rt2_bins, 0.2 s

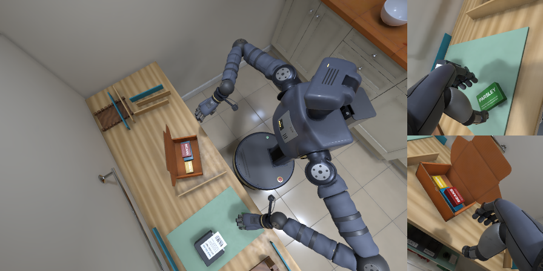R 468 -191 993, 16 -2 -99, 89 43 14, 60, tips 15 9 125, 21 84 126, 4 84 126, -12 84 122, -28 87 110. L 358 385 868, 6 20 -98, -96 27 0, 61, tips 15 -9 124, 21 -85 126, 4 -85 125, -12 -85 121, -28 -87 109. Base. Camera 512 248 1995, -1 -31 -95, -98 18 -5

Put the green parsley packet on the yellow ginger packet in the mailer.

0 128 128 128 128 128 128 96 128 128 128 128 128 128 128 128 128 128 128 128 128 128 128 129 128 128 128 128 128 92 128 128 128 128 128 128 128 128 128 128 128 128 128 128 128 128 128 128
